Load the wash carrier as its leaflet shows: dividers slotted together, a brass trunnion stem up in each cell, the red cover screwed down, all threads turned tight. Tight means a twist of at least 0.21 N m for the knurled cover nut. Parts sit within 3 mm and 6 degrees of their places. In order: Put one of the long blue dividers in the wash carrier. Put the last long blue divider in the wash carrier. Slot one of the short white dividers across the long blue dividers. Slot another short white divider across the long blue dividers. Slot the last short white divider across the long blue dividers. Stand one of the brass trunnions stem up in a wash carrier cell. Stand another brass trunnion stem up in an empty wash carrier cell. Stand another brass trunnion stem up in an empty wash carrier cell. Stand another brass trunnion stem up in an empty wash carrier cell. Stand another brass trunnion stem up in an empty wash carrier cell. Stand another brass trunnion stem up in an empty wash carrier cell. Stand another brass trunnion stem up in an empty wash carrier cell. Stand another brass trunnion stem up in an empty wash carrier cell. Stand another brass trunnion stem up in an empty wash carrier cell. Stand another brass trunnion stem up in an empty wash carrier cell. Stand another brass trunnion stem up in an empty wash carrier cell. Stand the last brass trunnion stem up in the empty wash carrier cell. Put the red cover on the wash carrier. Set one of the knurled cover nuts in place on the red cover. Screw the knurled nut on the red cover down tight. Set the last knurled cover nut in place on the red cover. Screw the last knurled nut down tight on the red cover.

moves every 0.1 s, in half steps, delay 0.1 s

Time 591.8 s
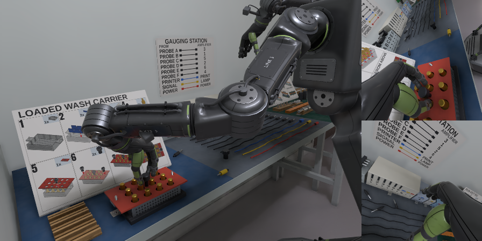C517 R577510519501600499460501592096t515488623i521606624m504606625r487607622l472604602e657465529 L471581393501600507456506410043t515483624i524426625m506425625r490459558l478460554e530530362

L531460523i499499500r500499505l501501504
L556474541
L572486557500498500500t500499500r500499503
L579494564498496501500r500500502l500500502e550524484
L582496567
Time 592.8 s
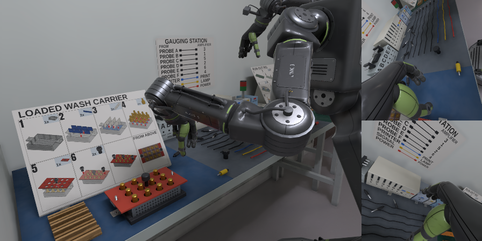C517 R577510519501600499460501592096t515488623i521606624m504606625r487607622l472604602e657465529 L505574422500600503459503409047t515484624i523422625m506422625r490460566l478461560e552541356

L583498566500496500500
L582498567499496498500
L582498567
L581502566498498501500
L573514559
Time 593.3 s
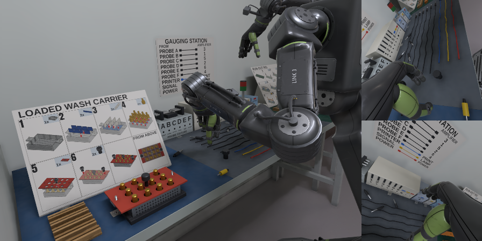C517 R577510519501600499460501592096t515488623i521606624m504606625r487607622l472604602e657465529 L527574440500600501461501408047t515484624i523422625m506422625r490460566l479461560e555546359

L562528549500498500500
L537540528
L516542508
L504526499
hold
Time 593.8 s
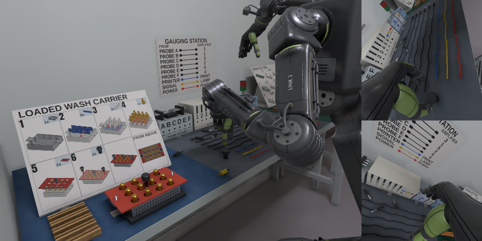C517 R577510519501600499460501592096t515488623i521606624m504606625r487607622l472604602e657465529 L538584449500600500462500407047t515484624i523422625m506422625r490460566l479461560e559550362

hold
L502498499
L502502499t500495500i500504500m500505500
L499516496
L495532493t500496500i500504500
